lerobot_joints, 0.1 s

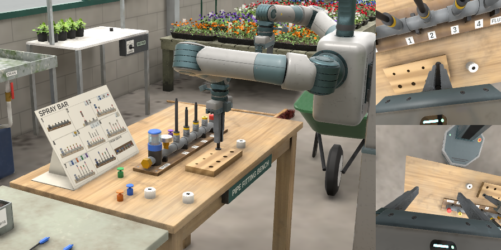R joints 107 59 -87 131 -73 97 -107, 440 -282 268, 0 0 -100, 0 100 0, 128. L joints 99 23 -114 117 88 -68 -95, 499 67 67, 0 0 -100, -13 -99 0, 11. Torso joints 690. Base. Camera -354 2110 842, 41 -86 -31, -90 -44 0
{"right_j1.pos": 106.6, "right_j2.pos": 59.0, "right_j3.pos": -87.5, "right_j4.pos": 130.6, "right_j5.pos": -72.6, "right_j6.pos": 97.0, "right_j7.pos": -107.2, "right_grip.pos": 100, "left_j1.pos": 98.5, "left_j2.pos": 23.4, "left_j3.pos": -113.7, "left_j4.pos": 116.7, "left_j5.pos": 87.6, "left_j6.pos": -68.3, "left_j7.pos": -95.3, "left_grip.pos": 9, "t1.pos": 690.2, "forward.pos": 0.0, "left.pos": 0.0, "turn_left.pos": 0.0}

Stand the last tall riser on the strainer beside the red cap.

{"right_j1.pos": 106.6, "right_j2.pos": 59.1, "right_j3.pos": -87.4, "right_j4.pos": 130.6, "right_j5.pos": -72.6, "right_j6.pos": 97.0, "right_j7.pos": -107.2, "right_grip.pos": 100, "left_j1.pos": 99.5, "left_j2.pos": 23.6, "left_j3.pos": -113.0, "left_j4.pos": 117.0, "left_j5.pos": 88.9, "left_j6.pos": -69.0, "left_j7.pos": -95.7, "left_grip.pos": 0, "t1.pos": 690.2, "forward.pos": -0.2, "left.pos": 0.2, "turn_left.pos": 0.0}
